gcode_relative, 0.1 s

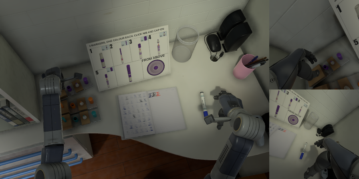R 458 -130 205, 0 0 -100, 100 0 0, 96, tips 15 -12 123, 21 106 124, 4 106 125, -13 107 122, -28 104 102. L 580 518 100, 0 -1 -100, -90 -43 1, 29, tips 15 -25 125, 23 -69 126, 6 -69 125, -9 -40 66, -22 -40 59. Base. Camera 137 178 1132, 39 1 -92, 7 -100 1

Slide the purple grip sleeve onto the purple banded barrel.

T1 G91 G1 X-0.1 Y0.3 Z0.1
T2 G91 G1 X1.2 Y-2.6 Z-9.9 A0.6 B-0.1 C0.0 S28.8
